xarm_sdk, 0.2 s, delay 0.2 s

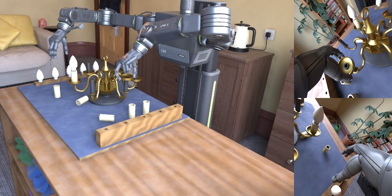R 526 -377 184, 0 0 -100, 94 34 0, 73, tips 13 -4 104, 20 82 105, 5 82 105, -9 34 56, -18 33 50. L 431 15 161, -1 -1 -100, -95 32 0, 51, tips 13 -6 105, 20 -70 105, 5 -70 105, -9 -36 47, -18 -35 43. Base. Camera 1094 820 521, -64 -65 -40, -73 69 4
right.set_servo_cartesian([526.1, -376.7, 183.6, -179.7, 0.0, 110.1])
right.set_gripper_position(770)
right.move_thumb(12.9, -3.8, 104.5)
right.move_index(20.4, 81.8, 105.5)
right.move_middle(5.3, 81.8, 105.2)
right.move_ring(-8.5, 33.9, 55.5)
right.move_little(-18.1, 32.7, 49.7)
left.set_servo_cartesian([431.3, 15.4, 161.3, 179.8, -0.6, -108.6])
left.set_gripper_position(538)
left.move_thumb(12.5, -6.3, 104.7)
left.move_index(19.9, -69.8, 104.9)
left.move_middle(4.9, -69.9, 105.1)
left.move_ring(-8.9, -36.0, 47.3)
left.move_little(-18.2, -34.8, 42.8)
base.move(0.0, 0.0, 0.0)

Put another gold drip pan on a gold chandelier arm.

right.set_servo_cartesian([526.2, -376.6, 183.5, -179.7, 0.0, 110.1])
right.set_gripper_position(769)
right.move_middle(5.3, 82.0, 105.2)
right.move_ring(-8.6, 33.9, 55.7)
right.move_little(-17.9, 32.7, 49.7)
left.set_servo_cartesian([431.2, 14.5, 138.3, 179.8, -0.6, -108.6])
left.set_gripper_position(379)
left.move_thumb(13.1, -20.2, 103.8)
left.move_index(19.1, -62.2, 104.2)
left.move_middle(5.0, -64.9, 104.3)
left.move_ring(-9.1, -36.2, 47.2)
left.move_little(-17.9, -34.8, 42.7)
base.move(0.2, 0.1, 0.0)
